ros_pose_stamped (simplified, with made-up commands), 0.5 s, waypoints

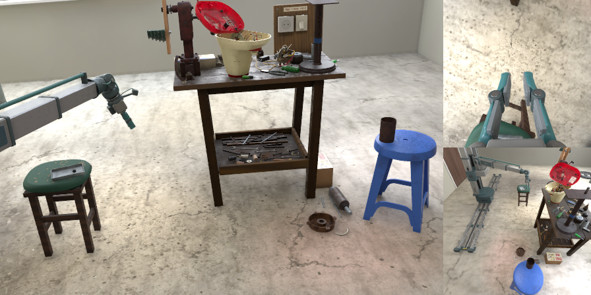R 919 -417 575, 15 -34 -93, -91 -41 0, 19. Base. Camera -994 -764 1340, 90 -3 -43, -6 -100 -6
pose: {position: {x: 0.9189, y: -0.4170, z: 0.5745}, orientation: {x: 0.824, y: -0.534, z: 0.157, w: 0.102}}
gripper: {position: 0.0190}
base: {forward: 0.0000, left: 0.0000, turn_left: 0.000}

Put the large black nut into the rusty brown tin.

pose: {position: {x: 0.9191, y: -0.4171, z: 0.5740}, orientation: {x: 0.824, y: -0.534, z: 0.156, w: 0.102}}
base: {forward: -0.0001, left: 0.0187, turn_left: 0.001}
